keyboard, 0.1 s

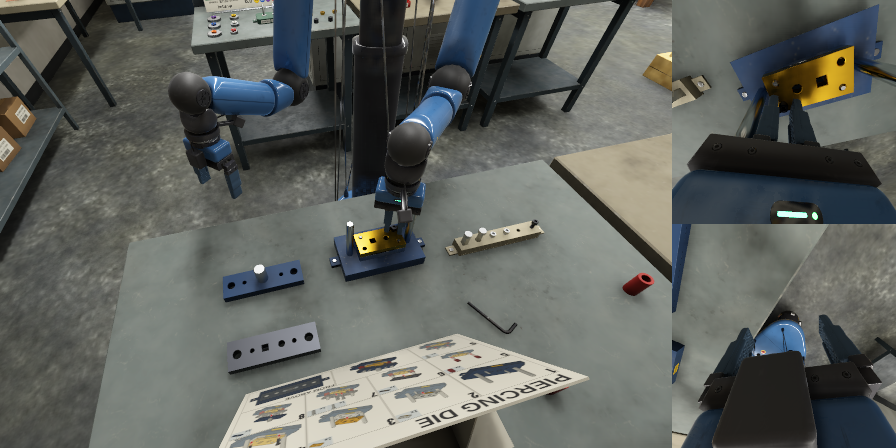R -294 528 566, -4 100 -6, -86 0 51, 94. L 118 571 462, 0 100 -1, -97 0 25, 18. Base. Camera 645, -2 77 64, 100 3 0

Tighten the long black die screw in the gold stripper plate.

L> r4 q7
